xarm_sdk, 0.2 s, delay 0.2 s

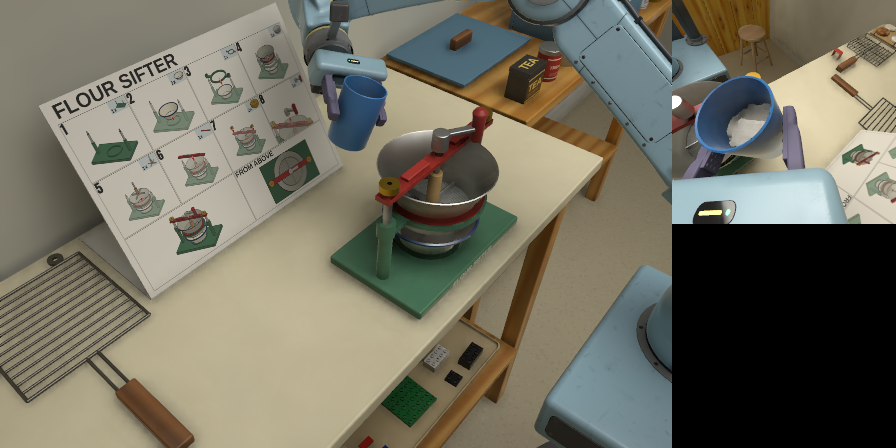R 566 175 1062, -71 61 -35, 54 79 30, 57. Camera 101 701 1509, 49 -55 -68, -75 -66 0
arm.set_servo_cartesian([565.6, 175.2, 1061.8, 140.2, -62.5, -177.6])
arm.set_gripper_position(679)

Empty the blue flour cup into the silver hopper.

arm.set_servo_cartesian([548.6, 179.1, 1068.3, 115.9, -42.0, -148.8])
arm.set_gripper_position(612)
